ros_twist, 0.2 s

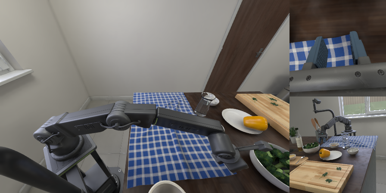R 446 -582 57, 51 -41 -76, -62 -78 0, 43. Camera 83 -440 492, 59 55 -59, 69 -73 0

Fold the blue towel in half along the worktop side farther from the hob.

twist: {linear: {x: 0.007, y: -0.015, z: -0.012}, angular: {x: -0.03, y: -0.03, z: -0.03}}
gripper: {position: 0.043}
